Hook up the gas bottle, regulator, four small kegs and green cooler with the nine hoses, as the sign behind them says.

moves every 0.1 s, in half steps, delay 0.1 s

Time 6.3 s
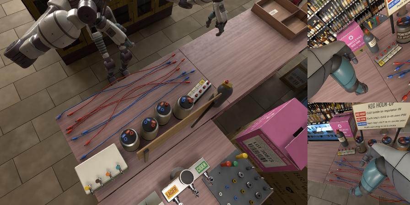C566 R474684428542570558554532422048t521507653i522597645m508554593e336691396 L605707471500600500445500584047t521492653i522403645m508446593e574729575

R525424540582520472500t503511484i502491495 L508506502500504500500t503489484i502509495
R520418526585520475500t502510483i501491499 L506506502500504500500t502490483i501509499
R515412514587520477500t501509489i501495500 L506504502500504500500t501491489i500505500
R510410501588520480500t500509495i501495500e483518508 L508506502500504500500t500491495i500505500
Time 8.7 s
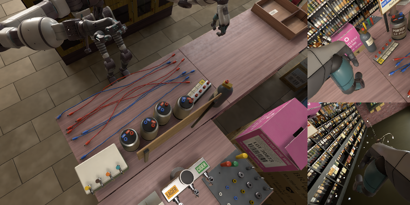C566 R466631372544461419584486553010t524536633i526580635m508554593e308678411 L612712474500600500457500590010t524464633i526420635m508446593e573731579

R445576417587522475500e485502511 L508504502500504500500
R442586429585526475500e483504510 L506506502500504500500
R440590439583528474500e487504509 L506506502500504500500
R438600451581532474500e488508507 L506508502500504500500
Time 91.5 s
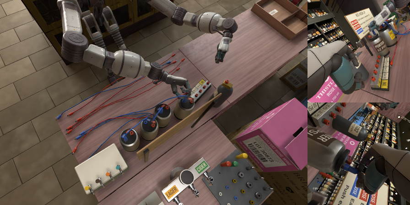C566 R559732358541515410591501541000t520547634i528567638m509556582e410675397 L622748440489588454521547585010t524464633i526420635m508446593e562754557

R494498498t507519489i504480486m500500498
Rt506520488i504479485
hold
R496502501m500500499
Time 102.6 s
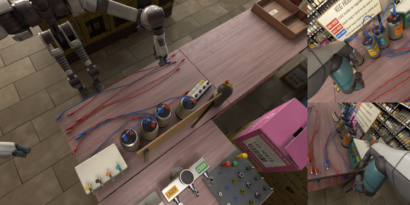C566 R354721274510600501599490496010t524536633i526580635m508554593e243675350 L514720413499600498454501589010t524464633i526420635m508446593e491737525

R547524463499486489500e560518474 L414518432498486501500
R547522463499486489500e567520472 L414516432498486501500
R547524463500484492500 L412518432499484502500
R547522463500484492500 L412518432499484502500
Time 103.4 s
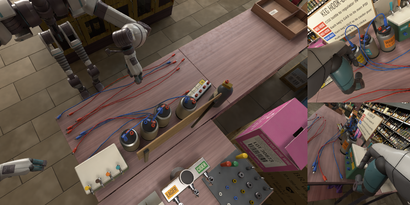C566 R373730260523597505596477517010t524536633i526580635m508554593e272684339 L478727385497600496436501576010t524464633i526420635m508446593e486742497

R505504495 L412512434497486503500e495466433
R501500496500500500500 L412510432498486501500e499452434
L414510434498486501500e497446431
L414508434497486503500e494438428
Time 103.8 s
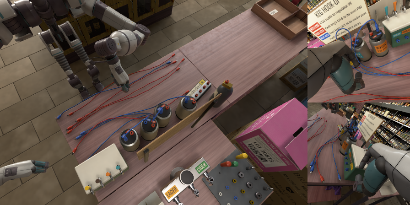C566 R375731258524597505595476519010t524536633i526580635m508554593e276686338 L457730369496600494426502568010t524464633i526420635m508446593e485731479

L412510432497486503500e491428425
L414508432498484501500e487418422
L416514435498484501500e476432419
L418520435497486503500e469444422
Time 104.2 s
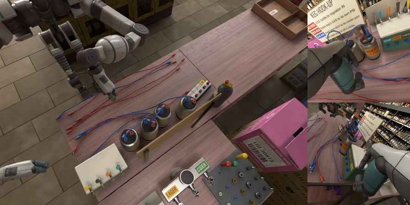C566 R375731258524597505595476519010t524536633i526580635m508554593e276686338 L441732357496600492420501560010t524464633i526420635m508446593e483720467

L419534438497486503500e462454424
L423544440498484501500e457468427
L424552443498484501500e447498426
L426558443498486501500e440524429
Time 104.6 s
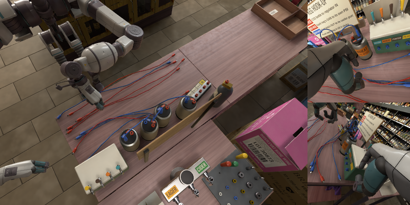C566 R375731258524597505595476519010t524536633i526580635m508554593e276686338 L422740342496599490413501549010t524464633i526420635m508446593e472710446

L428564444498486501500e435530431
L430560444496486501500e441496435
L435554450496486501500e449466443
R499500502 L445544459498488501500e453472451
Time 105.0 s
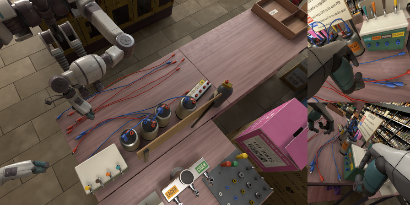C566 R375731258524597505595476519010t524536633i526580635m508554593e276686338 L407753331496599488408501540010t524464633i526420635m508446593e459710432

L462530471498492501500e465494468
L478522482
L492508490
hold
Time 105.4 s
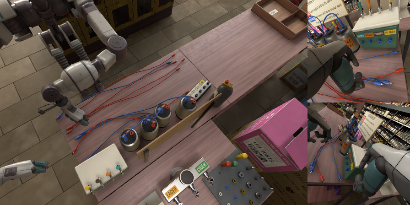C566 R375731258524597505595476519010t524536633i526580635m508554593e276686339 L399758325496599487406501535010t524464633i526420635m508446593e454710428

L499498502
L499498502500498500500
hold
hold
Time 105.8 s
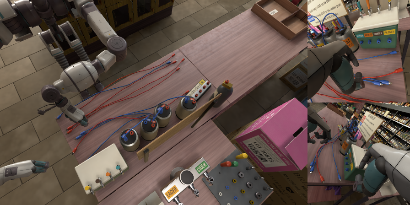C566 R375731258524597505595476519010t524536633i526580635m508554593e276686339 L399759325496599487406500535010t524464633i526420635m508446593e453710427

L498506493
L496512484
L491520473
L485530461
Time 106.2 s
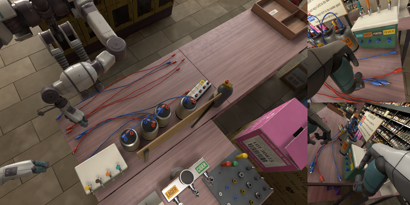C566 R375731258524597505595476519010t524536633i526580635m508554593e276686339 L398760324496599487406500535010t524464633i526420635m508446593e452711426

L479540447500502500500
L479548439e450514468
L477550436e445514467
L477548436e442516468
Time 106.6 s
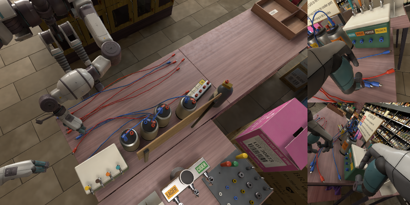C566 R375731258524597505595476519010t524536633i526580635m508554593e276686339 L395767314495599488406500535010t524464633i526420635m508446593e444714421

L479542445e445516471
L483536454e454514478
L488524466
L493516480
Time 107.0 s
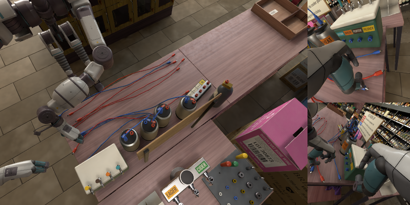C566 R375731258524597505595476519010t524536633i526580635m508554593e276686339 L390776302495599488406500535010t524464633i526420635m508446593e432717415

L496506491
hold
hold
hold
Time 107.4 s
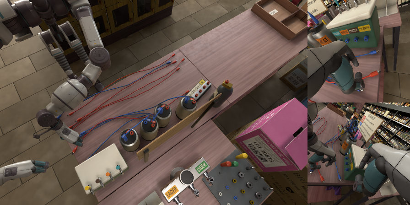C566 R375731258524597505595476519010t524536633i526580635m508554593e276686339 L389779299495599487406500535010t524464633i526420635m508446593e429718413

L499508498
L499516496500502500500
L498530493499504502500
L496542491499504502500
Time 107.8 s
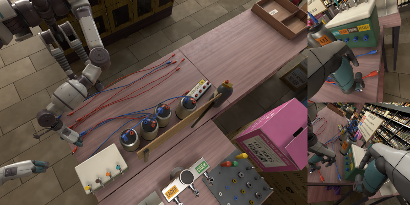C566 R375731258524597505595476519010t524536633i526580635m508554593e276686339 L389780299495599487407500536010t524464633i526420635m508446593e428718413

L494554490500504500500e485522500
L494556490498504499500e485522500
L496548493e487520501
L499540496500502500500
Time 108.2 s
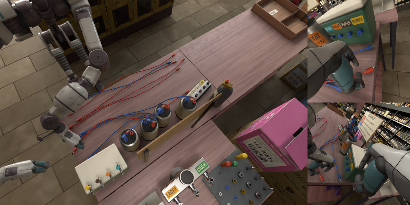C566 R375731258524597505595476519010t524536633i526580635m508554593e276686339 L388790297494599487408500539010t524464633i526420635m508446593e426723413

L501526498
L500514500
hold
hold
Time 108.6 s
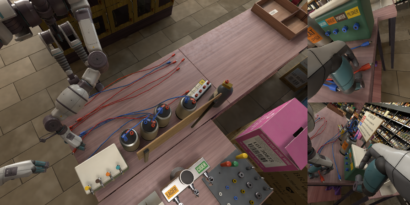C566 R375731258524597505595476519010t524536633i526580635m508554593e276686339 L388796296494599487408500539010t524464633i526420635m508446593e424726413

L500500500
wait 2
L500502500
hold
L500504500
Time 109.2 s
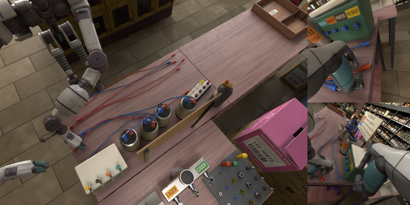C566 R375731258524597505595476519010t524536633i526580635m508554593e276686339 L388797296494599487408500539010t524464633i526420635m508446593e424726413

L500508500
L500510500
L500510500
L500500500
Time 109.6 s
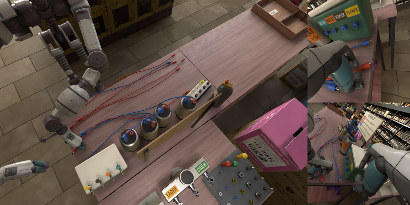C566 R375731258524597505595476519010t524536633i526580635m508554593e276686339 L388797296494599487408500539010t524464633i526420635m508446593e424727414

hold
Lt499500501
hold
hold
hold
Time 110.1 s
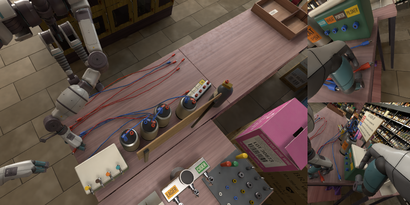C566 R375731258524597505595476519010t524536633i526580635m508554593e276686339 L388797296494599487408500539010t524463633i526420635m508446593e424727414

Lt500497500i500503500
Lt500496500i500505500
Lt500496500
Li500505500
Lt500498500i501505500
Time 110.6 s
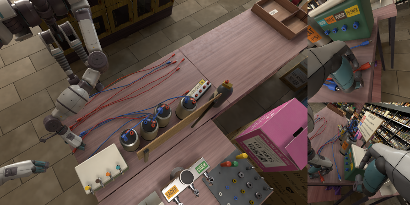C566 R375731258524597505595476519010t524536633i526580635m508554593e276686339 L388797296494599487408500539004t524460633i526424635m508446593e424727414

Lt500498500i501505500
Lt500497500i501505500
Lt500496500i500505500
Lt500496500i500505500
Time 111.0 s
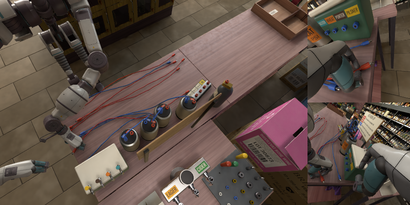C566 R375731258524597505595476519010t524536633i526580635m508554593e276686339 L388797296494599487408500539000t524457633i528431635m508446593e424727414

Lt500496500i500502500
Lt500495500i500500499
Lt501497498i501504498
Lt501490495i502512494m500500497
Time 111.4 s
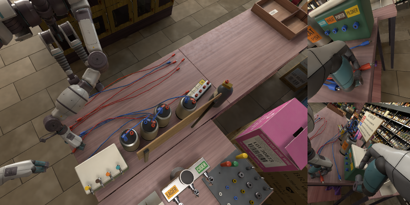C566 R375731258524597505595476519010t524536633i526580635m508554593e276686339 L388797296494599487408500539000t524455634i527431636m508446593e424727414

Lt502484491i503518490m500501496
L500500500t502486493i503514492m500500496
L500496500t501490495i502510495m500500496
L500488500498500499500t500492496i501508496m500500496
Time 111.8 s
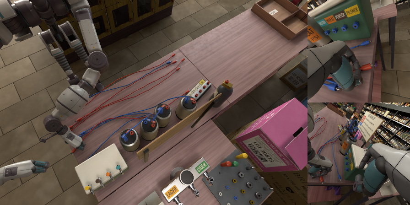C566 R375731258524597505595476519010t524536633i526580635m508554593e276686339 L388797296494599487408500539000t525453633i528435635m508446589e424727414

L500480500m500500496
L501468502m500500496
L503454505m500500496
L502444507m500500496e518470501
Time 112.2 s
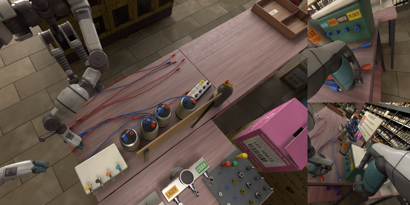C566 R375731258524597505595476519010t524536633i526580635m508554593e276686339 L388793296495599486408500539000t525453633i528435635m508446584e425725414

L504442509e520468501
L502452509m500499498e516474500
L503468505m500498498
L501482502
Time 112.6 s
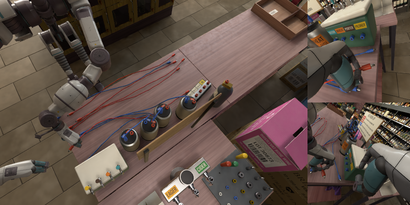C566 R375731258524597505595476519010t524536633i526580635m508554593e276686339 L389781298495599486408500539000t525453633i528435635m508445579e430719414

hold
hold
hold
hold
hold
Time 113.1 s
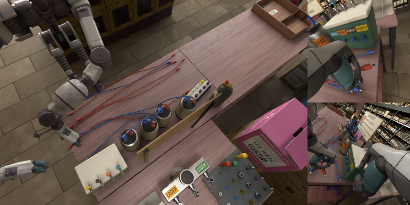C566 R375731258524597505595476519010t524536633i526580635m508554593e276686339 L389780299495599487408500539000t525453633i528435635m508444578e430719414

hold
hold
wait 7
L504488501501502496500
L508476500502506492500
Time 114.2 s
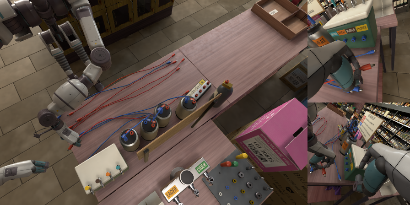C566 R375731258524597505595476519010t524536633i526580635m508554593e276686339 L389780299495599487408500539000t525453633i528435635m508444578e430719414

L514454502502510486500
L520436503503516480500e515450498
L526418503505520474500e519432499
L530408504506522470500e519424499
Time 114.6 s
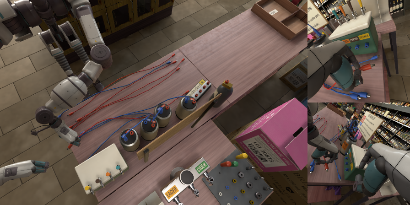C566 R375731258524597505595476519010t524536633i526580635m508554593e276686339 L394767299508599488414512549000t525453633i528435635m508444578e433709414

L530406506506522469500
L531406506506522469500
L532406504506524469500
L532406504508524469500e522452512
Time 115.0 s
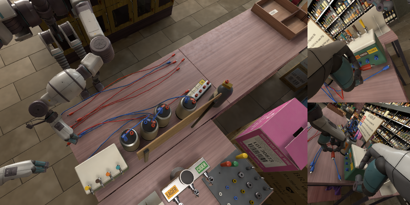C566 R375731258524597505595476519010t524536633i526580635m508554593e276686339 L400750300526596489426527562000t525453633i528435635m508444578e436698415

L530406506506522469500e525454517
L531408506506522469500t501491495i502509495e523444516
L535410507506524469500t501491496e524432519
L542414507506524469500e532430529
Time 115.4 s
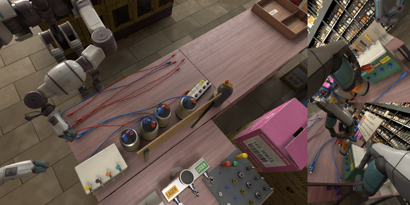C566 R375731258524597505595476519010t524536633i526580635m508554593e276686339 L408730301545588487445539574000t525453633i529435635m508444578e441686418

L551424509506522469500
L563432512506522469500
L573442513506524470500
L581448513506524470500t500490495e554452555
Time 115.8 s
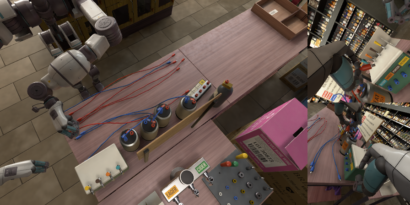C566 R375731258524597505595476519010t524536633i526580635m508554593e276686339 L420714303562576482469546583000t525453633i529435635m508444578e449673424

L585454516506522469500e553454559
L585456516506524469500t501489494i501511493e552460561
L587466516506524470500t501490495i501509495e555470566
L591474516506524470500e555478568
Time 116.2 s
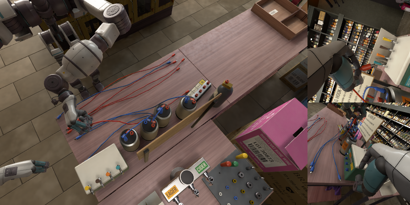C566 R375731258524597505595476519010t524536633i526580635m508554593e276686339 L438704305574561473494546588000t525453633i529435635m508444578e460664437

L595488517506524469500t501489494i501511494e554486570
L599500518506524469500t501487493i500513492e554498570
L601504518504524470500t501485492i500514491e552500571
L599512518506524470500t501483491i500516490e548508568
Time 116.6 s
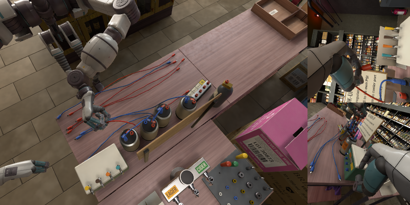C566 R375731258524597505595476519010t524536633i526580635m508554593e276686339 L458700308581545462519541589000t525453633i530435635m508444578e471661451

L594524518506524469500t502481489i503517488e545514565
L593536516506524469500e542524561
L589550515506524470500i503517489e541540556
L587560515506522470500e538552551
